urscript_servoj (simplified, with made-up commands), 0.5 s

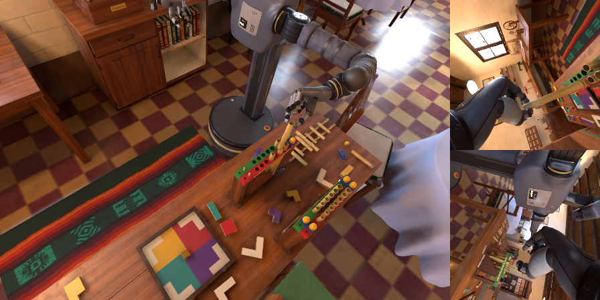R joints 92 65 -81 109 -21 71 37, 420 -122 1122, 31 84 -44, -93 35 2, 14, tips 15 27 124, 15 67 125, 6 43 74, -10 40 66, -21 39 60. L joints 98 94 -75 89 124 -51 -109, 540 551 1180, 87 25 -43, -28 96 0, 4, tips 16 -32 124, 16 -58 126, 6 -45 62, -10 -43 56, -22 -42 51. Torso joints 651. Base. Camera 1035 707 1730, -42 -34 -84, -72 69 8
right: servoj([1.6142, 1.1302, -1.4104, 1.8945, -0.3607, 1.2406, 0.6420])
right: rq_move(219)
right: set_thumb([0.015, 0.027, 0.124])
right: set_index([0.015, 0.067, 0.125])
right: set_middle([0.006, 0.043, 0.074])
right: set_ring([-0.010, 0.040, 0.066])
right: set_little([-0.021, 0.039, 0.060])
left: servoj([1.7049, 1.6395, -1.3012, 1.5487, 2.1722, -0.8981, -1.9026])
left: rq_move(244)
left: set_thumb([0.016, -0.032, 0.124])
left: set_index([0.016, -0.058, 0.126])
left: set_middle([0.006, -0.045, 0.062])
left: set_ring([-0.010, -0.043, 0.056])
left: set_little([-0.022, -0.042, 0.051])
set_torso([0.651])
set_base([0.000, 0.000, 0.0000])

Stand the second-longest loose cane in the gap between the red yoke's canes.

right: rq_move(218)
right: set_thumb([0.015, 0.026, 0.124])
right: set_middle([0.006, 0.044, 0.074])
right: set_little([-0.021, 0.039, 0.059])
left: servoj([1.6820, 1.7016, -1.3566, 1.6177, 2.2620, -0.7726, -2.0187])
left: rq_move(255)
left: set_thumb([0.018, -0.044, 0.120])
left: set_index([0.018, -0.046, 0.122])
left: set_middle([0.006, -0.045, 0.063])
left: set_ring([-0.010, -0.044, 0.055])
left: set_little([-0.021, -0.041, 0.052])
set_base([0.000, 0.000, 0.0004])
